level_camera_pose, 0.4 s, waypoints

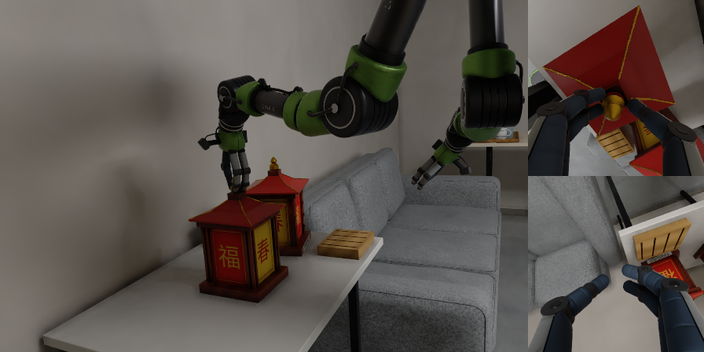R 448 321 1330, -57 76 31, -62 -15 -77, 16, tips 0 -17 145, 12 16 147, -12 16 147. L -92 234 1101, 0 100 0, -46 0 89, 28, tips 0 23 146, 12 -22 147, -12 -22 147. Base. Camera 1299, -2 19 98, 100 8 0
R612580582443576531438485423016t500500500i500500500m500500500 L477559525500600500454500589028t500500500i500500500m500500500 B500500500

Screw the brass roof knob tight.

L477559525500600500454500589006t500495500i500505500m500506499
